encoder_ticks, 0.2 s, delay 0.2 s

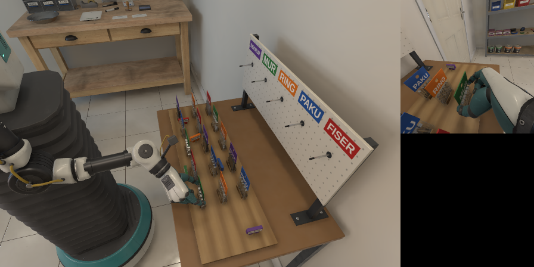R joints -1 8 84 -45 -59 134, 466 -404 70, 70 -12 -71, -18 -98 0, 38, tips 15 10 124, 15 84 125, 6 43 71, -10 40 64, -21 39 57. Torso joints 450. Base. Camera 327 -739 716, 28 64 -71, 92 -40 -1
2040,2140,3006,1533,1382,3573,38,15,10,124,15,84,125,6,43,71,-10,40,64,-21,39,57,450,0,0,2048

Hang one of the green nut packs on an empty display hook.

2037,2151,3107,1581,1310,3497,23,16,33,121,17,61,122,6,44,66,-10,40,59,-20,39,54,450,0,0,2048
